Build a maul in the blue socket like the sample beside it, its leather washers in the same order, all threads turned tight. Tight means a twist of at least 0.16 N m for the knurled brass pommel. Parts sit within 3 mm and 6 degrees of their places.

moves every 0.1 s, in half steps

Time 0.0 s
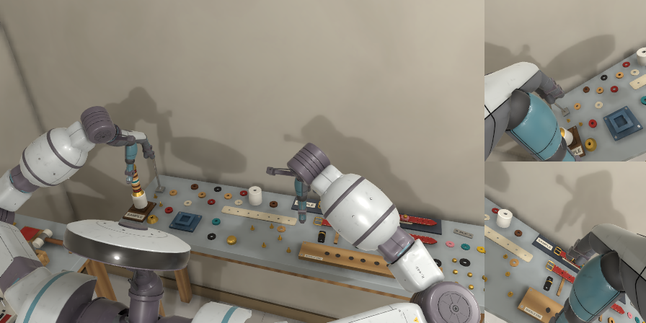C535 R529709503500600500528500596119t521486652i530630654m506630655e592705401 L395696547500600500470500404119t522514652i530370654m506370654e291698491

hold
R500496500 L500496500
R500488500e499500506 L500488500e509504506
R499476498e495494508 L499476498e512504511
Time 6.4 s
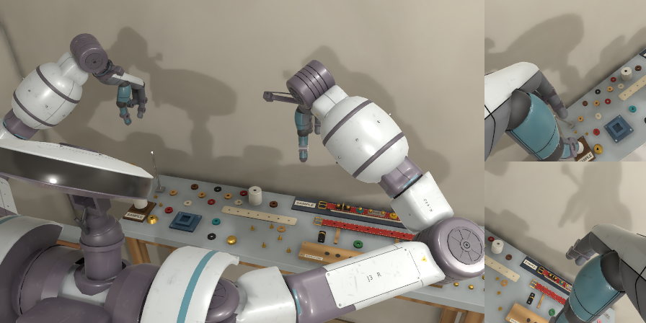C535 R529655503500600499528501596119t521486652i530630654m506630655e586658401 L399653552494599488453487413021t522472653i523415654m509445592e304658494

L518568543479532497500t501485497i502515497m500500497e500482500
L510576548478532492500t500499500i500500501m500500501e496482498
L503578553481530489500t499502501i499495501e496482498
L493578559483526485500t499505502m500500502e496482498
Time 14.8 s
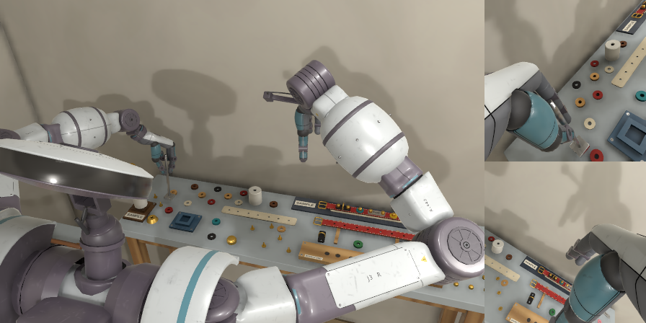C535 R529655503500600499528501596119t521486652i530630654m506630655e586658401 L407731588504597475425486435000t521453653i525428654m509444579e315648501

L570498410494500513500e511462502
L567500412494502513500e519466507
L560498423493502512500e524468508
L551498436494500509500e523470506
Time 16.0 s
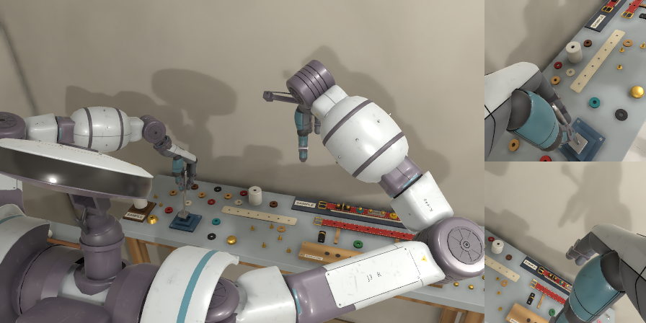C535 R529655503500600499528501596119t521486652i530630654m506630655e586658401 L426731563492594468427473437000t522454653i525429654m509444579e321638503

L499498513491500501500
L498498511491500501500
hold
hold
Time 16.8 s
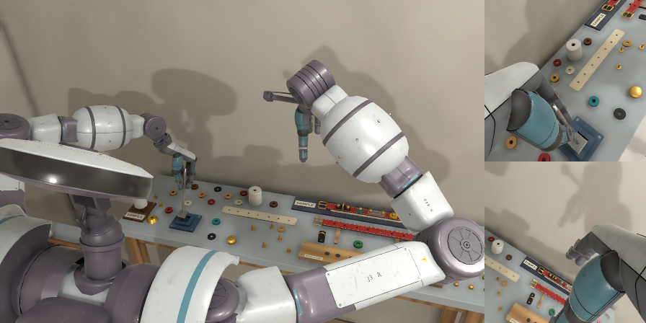C535 R529655503500600499528501596119t521486652i530630654m506630655e585658401 L425731564492592462428469438000t522454653i525429654m509444579e323640504

L498510497500498500500
L499512498
L502512499
L503510501
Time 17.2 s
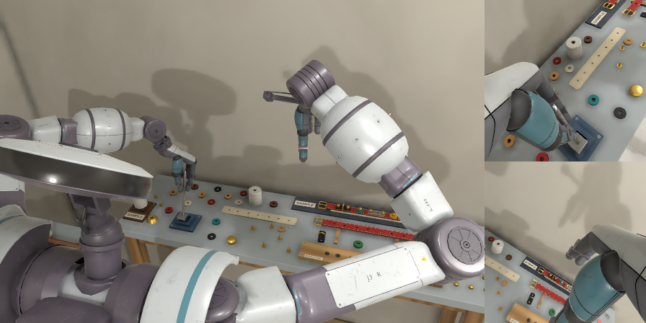C535 R529655503500600499528501596119t521486652i530630654m506630655e585658401 L425733564493592462429469437000t522454653i525429654m509444579e323641504

L506506501
L510502505
L514500507
L513500506501500497500
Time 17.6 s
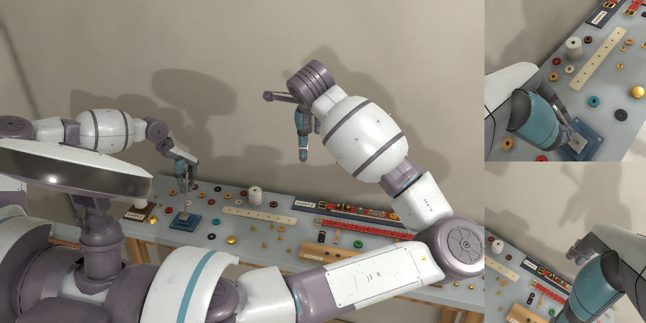C535 R529655503500600499528501596119t521486652i530630654m506630655e586658401 L427734565493592462429469437000t522454653i525429654m509444579e325642505

L508500505503498493500
L500498500503498491500e484502494
L496496498505500490500
L496496498
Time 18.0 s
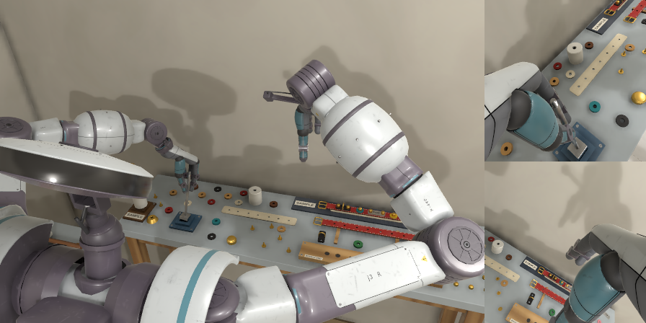C535 R529655503500600499528501596119t521486652i530630654m506630655e585658401 L428734565498594465427475436000t522453653i525429654m509444579e322643504

L497500499501500497500
hold
hold
hold
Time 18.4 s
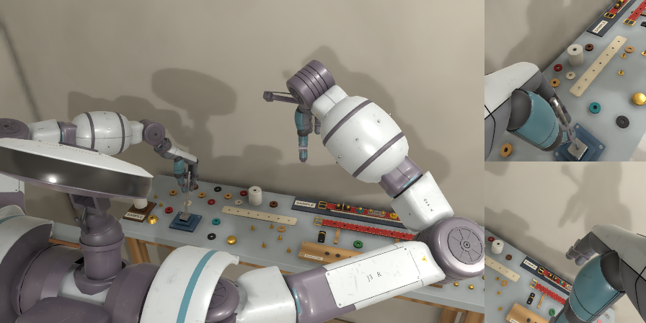C535 R529655503500600499528501596119t521486652i530630654m506630655e586658401 L428734565499594465427476436000t522453653i525429654m509444579e321643503

hold
L494498494502502496500
L489500490505504492500
L484500486507504486500
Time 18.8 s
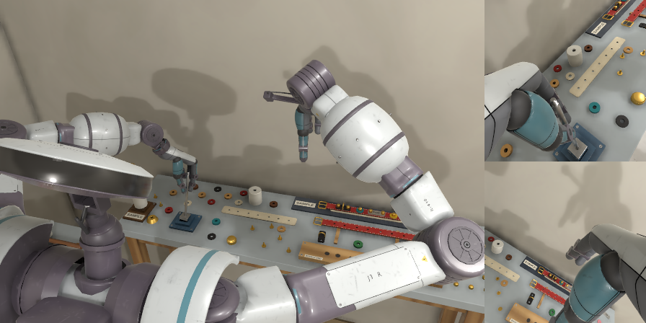C535 R529655503500600499528501596119t521486652i530630654m506630655e585658401 L427735564501594467425478437000t522453653i525428654m509444579e319644502

L481498486510500482500
L477498486513500480500
L479500485513500480500
L481502486510500482500
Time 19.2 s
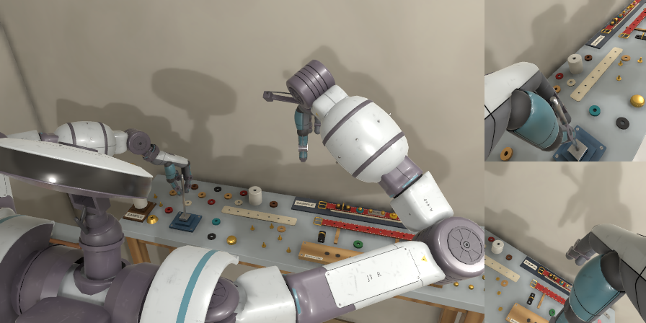C535 R529655503500600499528501596119t521486652i530630654m506630655e586658401 L423735562513596475423494436000t522453653i525428654m509444579e307648496

L486502490507500486500
L490502495e480502487
hold
hold
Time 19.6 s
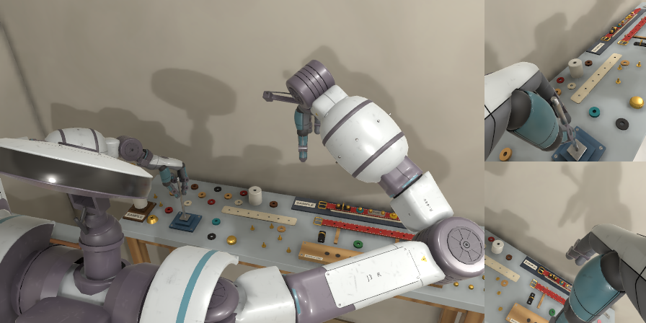C535 R529655503500600499528501596119t521486652i530630654m506630655e586658401 L421735560519596479423501436000t522453653i525428654m509444579e302649493

L500500500
hold
hold
L500502500499500503500
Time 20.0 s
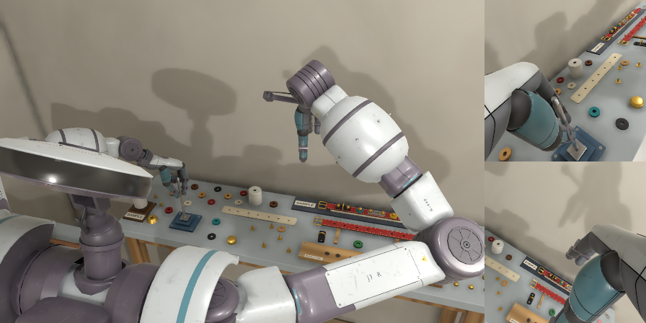C535 R529655503500600499528501596119t521486652i530630654m506630655e585658401 L421736560519596478423501436000t522453653i525428654m509444579e302650493

L500506500499500506500
L503506501
L503504501
L500502500
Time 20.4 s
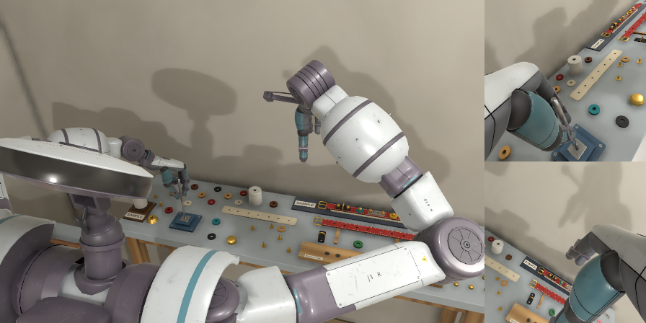C535 R529655503500600499528501596119t521486652i530630654m506630655e586658401 L421737560517596478423499436000t522453653i525428654m509444579e304649494

hold
hold
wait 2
Ri499500500m500492500
Ri496500500m500468494
